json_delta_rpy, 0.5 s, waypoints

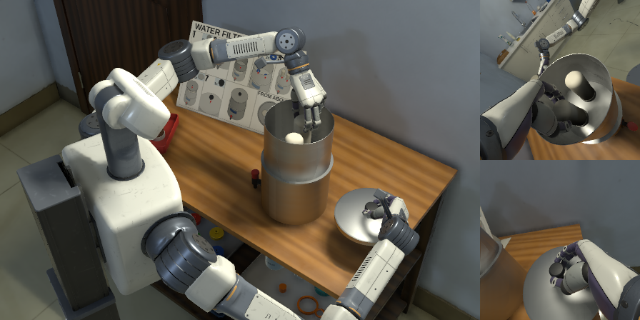R 637 -165 133, -9 76 -64, 99 12 0, 27, tips 16 25 125, 24 68 125, 6 66 125, -10 43 56, -22 41 51. L 584 92 278, 0 0 -100, 6 100 0, 42, tips 16 -17 124, 24 -75 126, 6 -75 125, -10 -40 61, -21 -40 55. Camera -209 -939 1370, 36 63 -69, 86 -51 -2

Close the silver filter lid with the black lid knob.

{"right": {"position": {"x": -0.2, "y": 0.0, "z": 0.9}, "rotation": {"roll": 0.1, "pitch": 0.0, "yaw": 0.0}, "grip": 0.12, "thumb": {"thumb_x": 3.7, "thumb_y": 23.0, "thumb_z": -7.0}, "index": {"index_x": -1.9, "index_y": -12.5, "index_z": -3.4}, "middle": {"middle_x": -0.1, "middle_y": -8.0, "middle_z": -3.0}, "ring": {"ring_x": -0.3, "ring_y": -0.7, "ring_z": 0.3}, "little": {"little_x": 0.3, "little_y": 0.0, "little_z": -0.1}}, "left": {"position": {"x": 0.0, "y": 0.1, "z": 0.1}, "rotation": {"roll": 0.0, "pitch": 0.0, "yaw": -9.6}, "grip": 0.29, "thumb": {"thumb_x": -1.1, "thumb_y": -10.4, "thumb_z": -1.7}, "index": {"index_x": -0.5, "index_y": 6.4, "index_z": -1.1}, "middle": {"middle_x": 0.0, "middle_y": 5.1, "middle_z": -1.5}, "ring": {"ring_x": -0.9, "ring_y": -0.9, "ring_z": -4.0}, "little": {"little_x": -0.4, "little_y": -0.9, "little_z": -3.1}}}
